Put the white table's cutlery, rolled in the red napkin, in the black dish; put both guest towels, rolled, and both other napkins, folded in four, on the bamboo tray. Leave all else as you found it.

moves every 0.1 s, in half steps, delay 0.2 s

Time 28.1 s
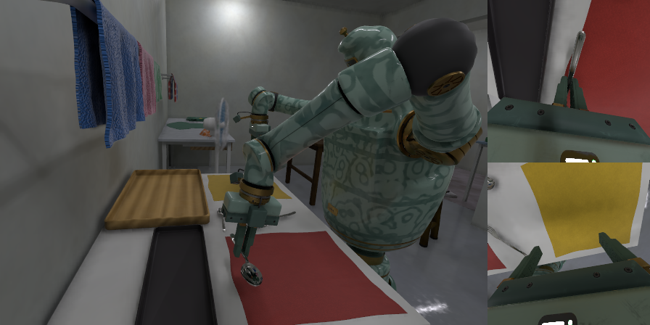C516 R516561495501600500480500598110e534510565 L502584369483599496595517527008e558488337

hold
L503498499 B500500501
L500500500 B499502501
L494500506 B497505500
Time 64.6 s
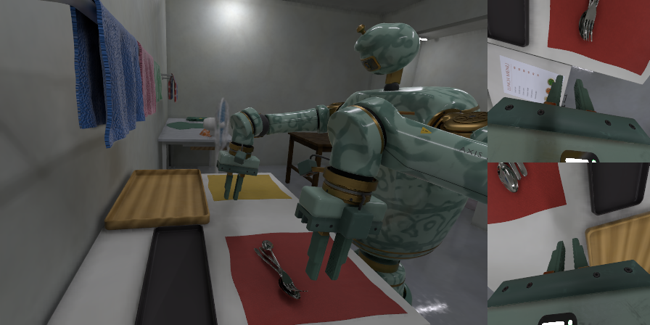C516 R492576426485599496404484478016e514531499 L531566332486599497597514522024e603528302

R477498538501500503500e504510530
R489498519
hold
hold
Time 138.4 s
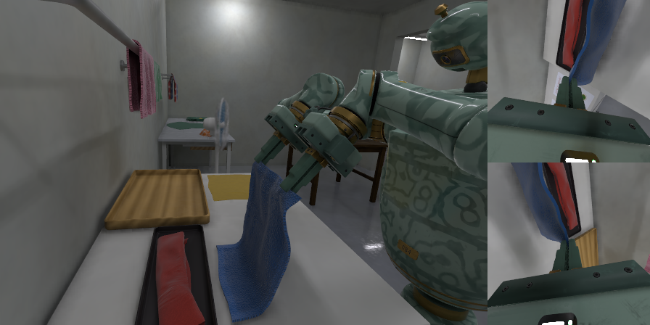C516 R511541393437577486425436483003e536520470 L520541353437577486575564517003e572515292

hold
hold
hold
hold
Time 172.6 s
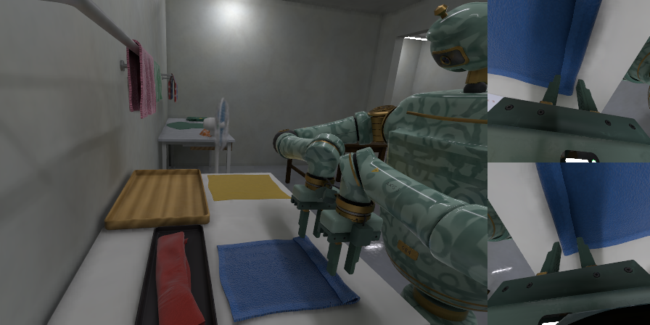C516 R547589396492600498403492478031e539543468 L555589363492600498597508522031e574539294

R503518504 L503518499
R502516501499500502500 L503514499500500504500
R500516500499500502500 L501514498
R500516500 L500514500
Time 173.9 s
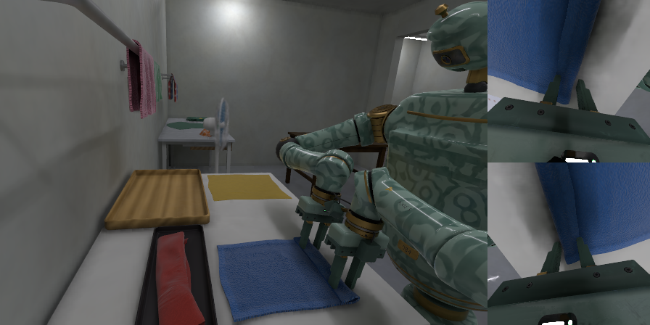C516 R548597397483599497404483478028e542549469 L556596363482598496596518522031e576545294

hold
R500502500499500502497 L498506499500500500497
hold
R500502500500500500497 L500506500499500502497
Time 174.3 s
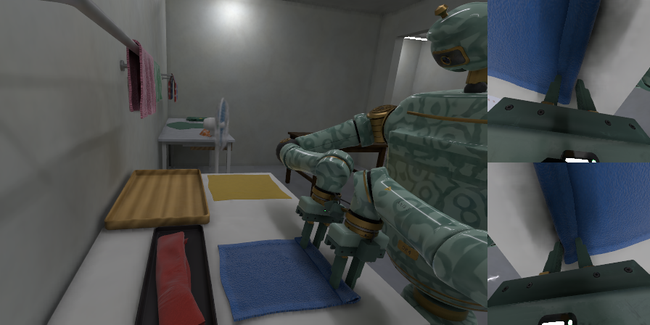C516 R548597397483598496404482478023e542549469 L556596363484599496596517522026e576545294

hold
R500502500501500498497 L500506500500500500497
hold
R500502500500500500497 L500506500500500500497
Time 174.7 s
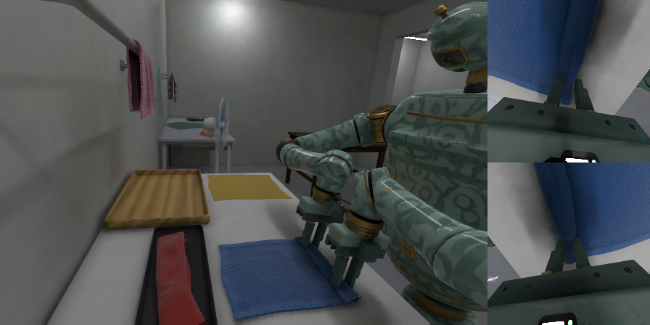C516 R548597397483598496404482478018e542549469 L556596363483598496596518522021e576545294

hold
R502502501500500500497 L502504501499500497497
hold
R502502501501498498497 L503506499501500498497
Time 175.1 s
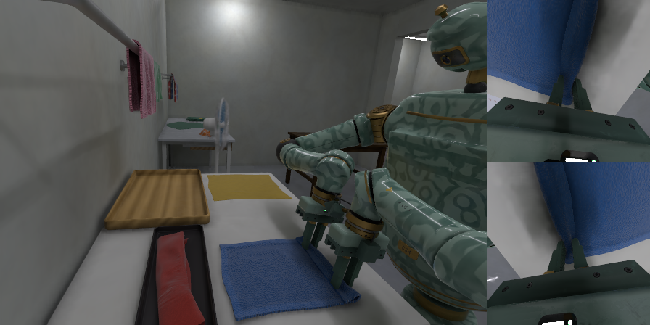C516 R548597397482598496404482479013e542549469 L555596363482598496596518522016e576545294

hold
L503506499501500498497
hold
hold
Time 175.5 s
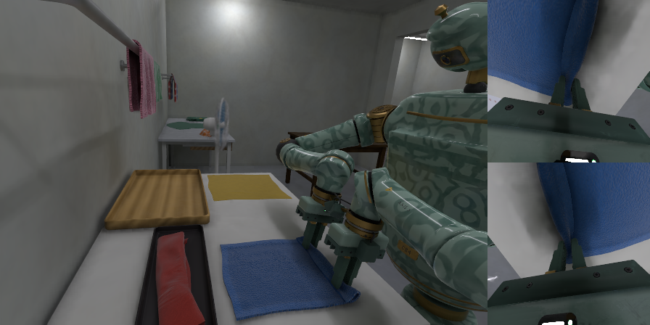C516 R548597397482598496404482478012e542549469 L555596363482598497596518522013e576545294

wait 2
R500498500500500496500 L503502499498500495500
R498492499500500491500 L500496500501500489500
R496484500502502488500 L498488499503500486497
R496478500504500484500 L496482498502500483496
R494478499504500480497 L494480499503500481500
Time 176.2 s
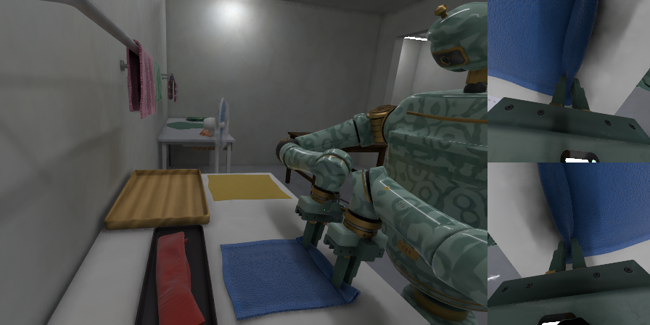C516 R548596396487599497403486478012e541548469 L555596363487599497597513522012e576543294

R492480498505500478500 L492482498505500478500
R490484497506500476500 L490484497506498476500
R488488498507500474500 L489486496505498473500
R488488498505500473500 L488488498506500472500
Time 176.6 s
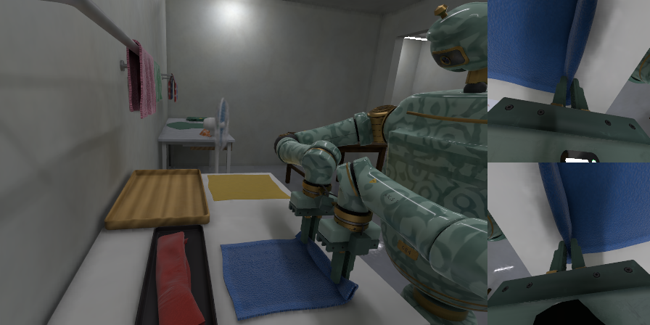C516 R546591396502600501403502478010e539543468 L553592363502600500598498522010e575540294

R488488498504500472496 L488488498506500472500
R488492498505500473508 L488492498505500473500
R486494497506500472508 L486496497505500473500
R486500497506500472508 L484500496505500473500
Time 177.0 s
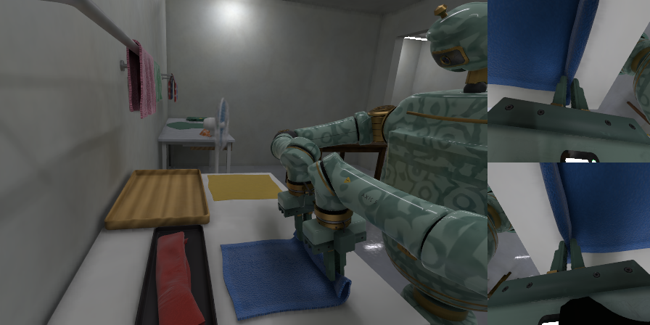C516 R543589395522597505405523478009e538540464 L551589362523597505595477522010e573538296

R483502498505500473500 L484502496505500473500
R485504499507500474500 L486504497505500473500
R486506497507500474500 L486504497507500474500
R486510497505500473500 L487508495507500474500
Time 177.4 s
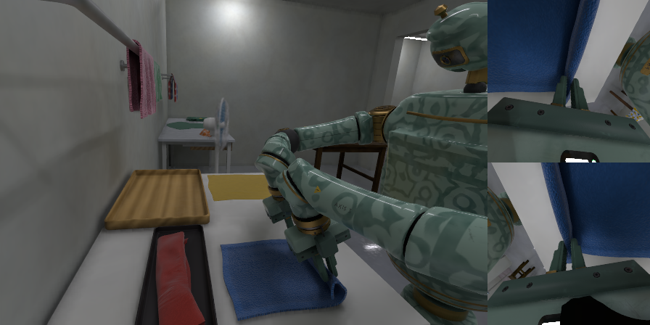C516 R539589395542590509412543480011e536539458 L547589362542590509588457520010e570537301

R488510498504500475500 L489510496504500475500
R491508500503500481500 L492508498504500480500
R494506499504500489500 L494504499503500486500
R498504499504500493500
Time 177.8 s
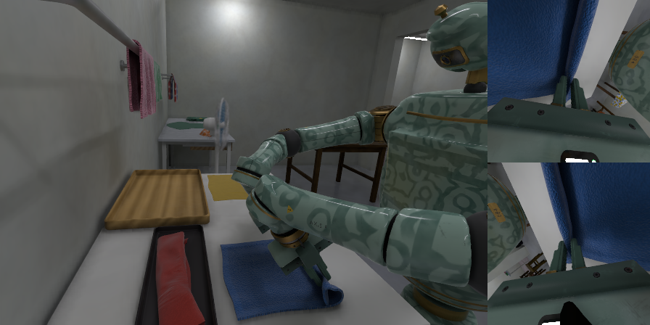C516 R536591394559580513422560482011e536539451 L544591361559580513578440518010e567538308

R500500500501500498500
hold
hold
hold
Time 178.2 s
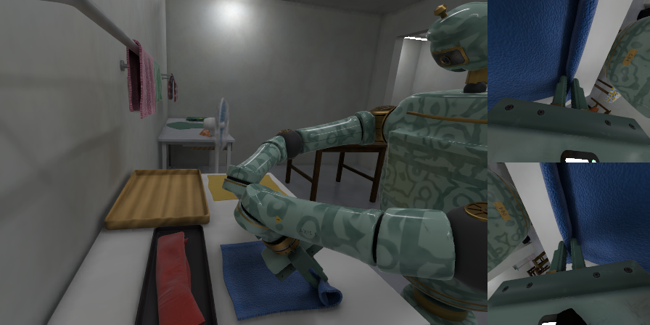C516 R536591394562577514425564483011e536539449 L543591361562577514575436517010e567538310

hold
R502500501
R502502501501500498500
hold
hold
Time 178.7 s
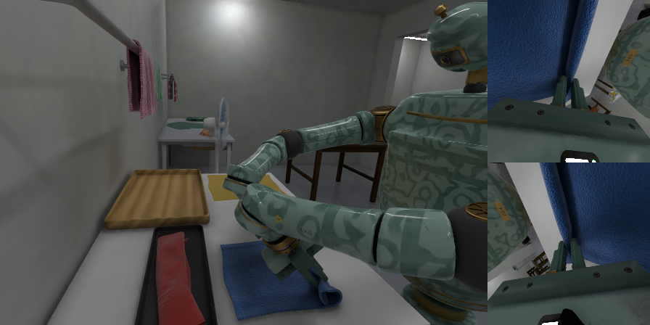C516 R536592394563577514425564483011e536539449 L543591361562577514575436517010e567538310

hold
R497500501499500502500 L496502498
R494504499500500504500 L492506498499500502500
R492506498500500504500 L492506498498500504500
R492506498500500504500 L494504499498500504500
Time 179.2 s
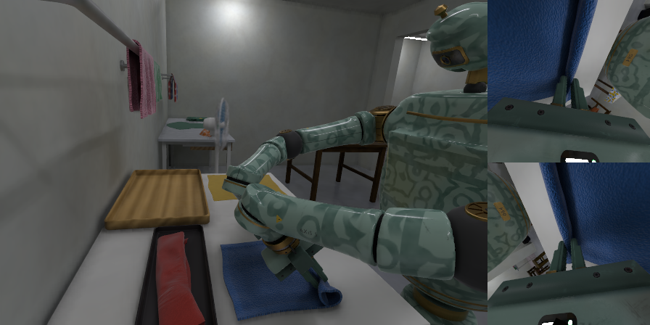C516 R535592394562577514425564483011e536539448 L543592360562577514575436517010e566538310

L498502499
L500502500499500502500
hold
hold
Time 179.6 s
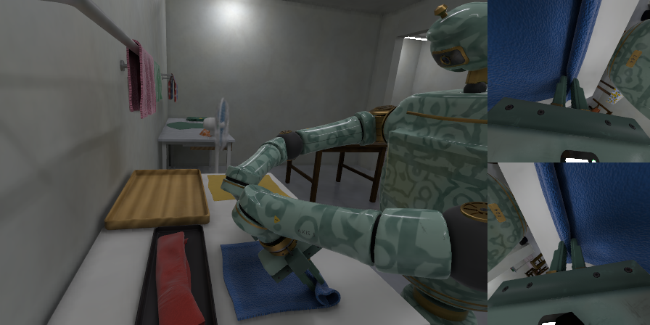C516 R534593393560579514423562483011e537540448 L541593360561578514576438518010e566539311

R502498501499500502510 L501498498500500500509
R502498501499500502508
L502498501
R500500500
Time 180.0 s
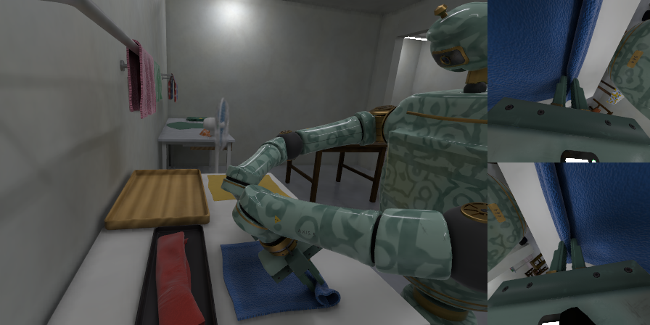C516 R534593393560579514423561483021e537540449 L541593360560579513577438518010e566538310

hold
hold
hold
hold
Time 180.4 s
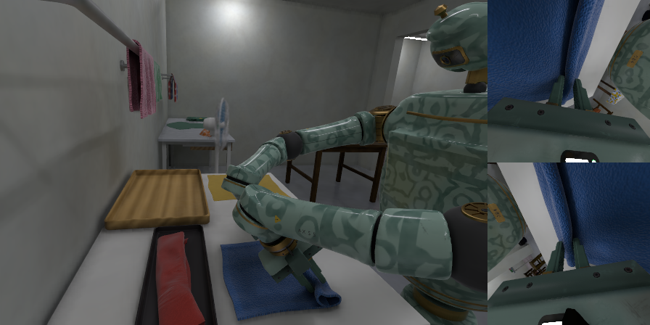C516 R534593393560579514423561483019e537540448 L541593360560579513577438518019e566538310

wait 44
R497500501 L496500498501500503500
R492500498498500504500 L492500498500500504500
R486498497498500508500 L488500498499500506500
R483500498500500509500e502506496 L483500498497500510500
R481500497499500511500 L481500497497500510500
R482500495497500510500 L481500494497500510500
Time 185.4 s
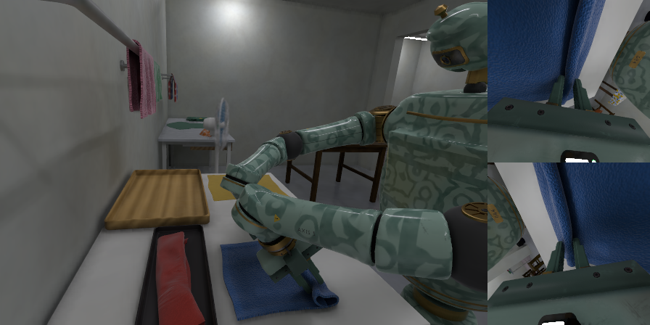C516 R531593393557581513421558482019e537540448 L539593360557581513579441518019e566538311

R482498495497500510500 L481498494499500511500
R482496495499500511500 L481496497499500511500
R481490497499500511500 L481490497499500511500
R481484497498500512500 L484486496496500511500
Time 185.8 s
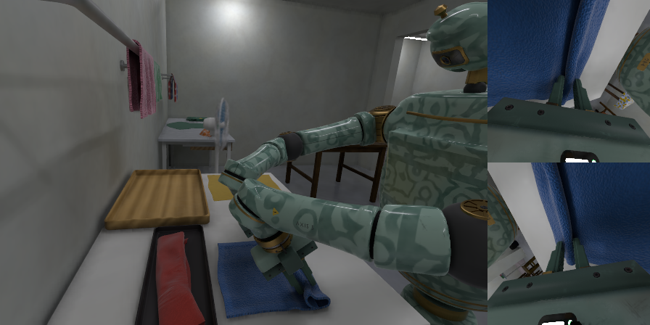C516 R527593392551585512417552481019e537540447 L535593359551585512583448519019e566538311

R483478498496500511500 L484480496496500511500e501494494
R486476497496500511500 L486478497498500512500
R489480496499500511500 L488480498499500511500
R492484498 L492486498499500506500
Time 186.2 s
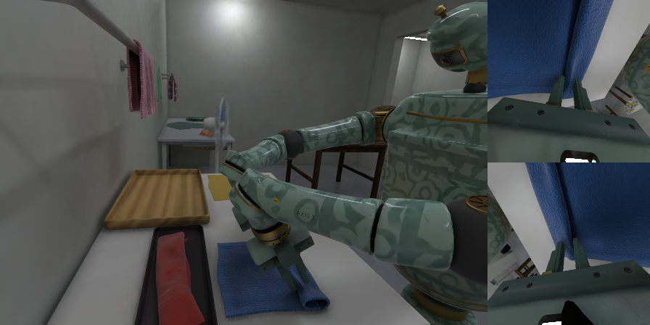C516 R523590391543590510413545480019e536538449 L531590358544589510587455520019e566536310

R496492500499500502500 L496492500
hold
hold
R503498499
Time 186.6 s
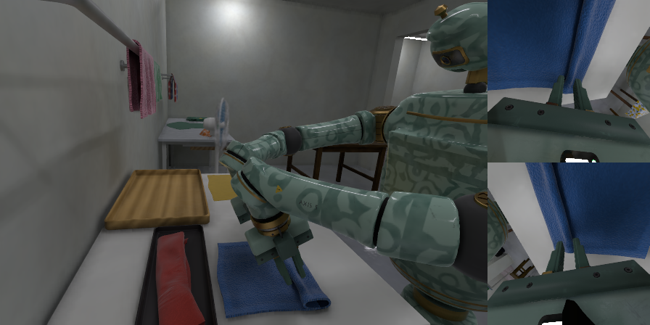C516 R521587391540591509411541480019e536536449 L529587357540591509589459521019e566535309

R503498499501500503540 L503498499499500502540
R506500501499500506540 L506500501499500506540
R509500500498500512540 L510500503498500512540
R514500499496500520516 L513500505496500520540
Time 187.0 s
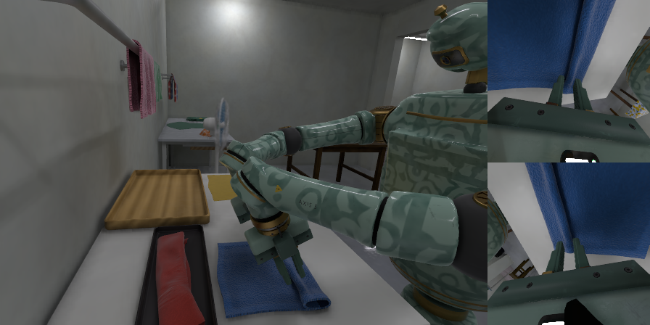C516 R522587390539592509410540480039e536536450 L529587357539592509589460521019e566535308

R519500499495500527500 L517500507495500527540
R521500500494500528500 L519500508494500528518
R519500499494500528500 L518500510494500528500
R518502501493500526500 L516502509495500527500
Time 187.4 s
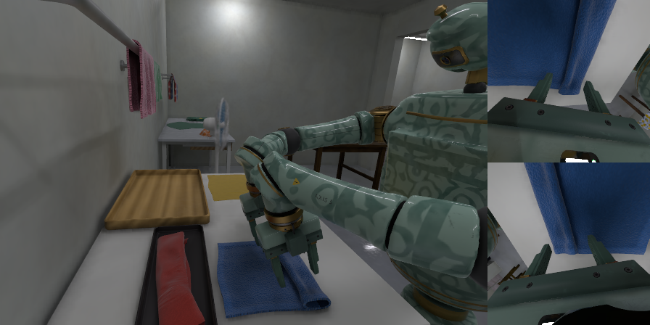C516 R525588390523597506405524479070e536538457 L532588359523597506595476522070e569536302

R516506500495498522500 L515506506495500522500
R512510500497500519500 L510512503496500516500
R509516500498500512500 L506516501498500512500
R506520501498500508500 L506518501497500510500
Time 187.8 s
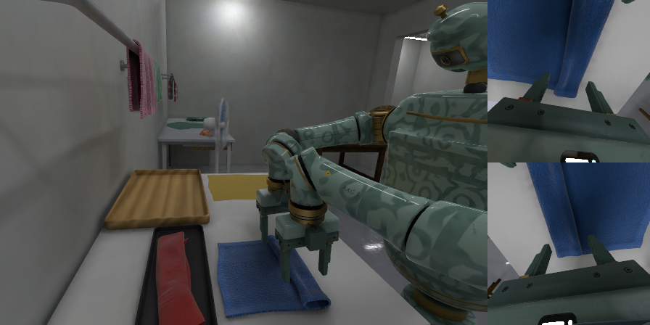C516 R528589390504600501403504477070e537541462 L535589360505600501597495523070e571537298

R504520500498500508500 L506518501498500508500
R506522501498500508500e509526505 L504520502498502508500
R506520501499500506500e509524505 L504520502499502506500
R504516502499500506500 L504516502500500504500
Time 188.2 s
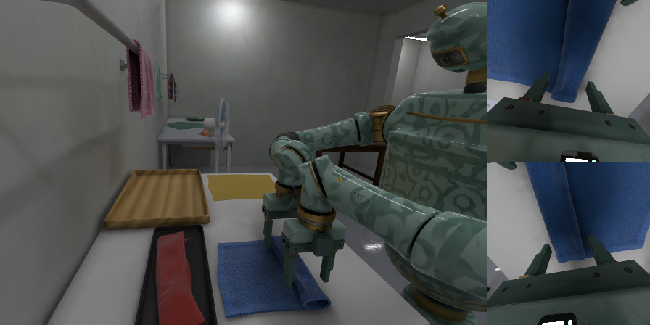C516 R529593390497600499402497478070e539545463 L536593360497600499597503523070e573541297

R502512501 L503512499500500504500
hold
hold
hold
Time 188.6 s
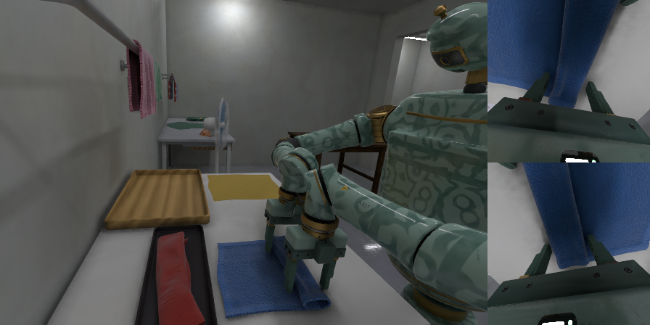C516 R530597391494600499403494478070e540548464 L537596360493600499597507522070e574543297

hold
R503500499499500502497 L502498501500500500497
R504500500 L504500500
R505500503500500500497 L506500501
R505498503 L506500501500500500497
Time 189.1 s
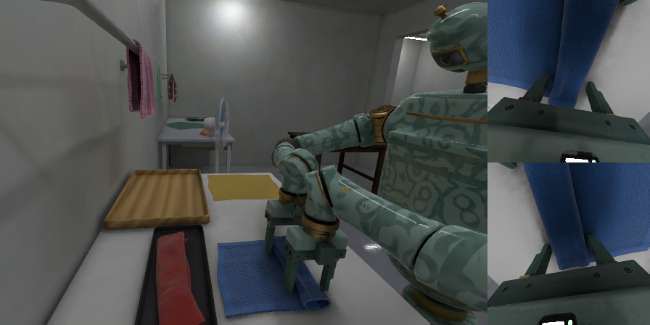C516 R530597391493600498403493478067e540548464 L537596360493600499597507522067e574543297

R506498501500500500497 L506498501
R506500501 L506498501500500500497
R506500501500500500497 L506498501
R506498501 L506500501500500500497
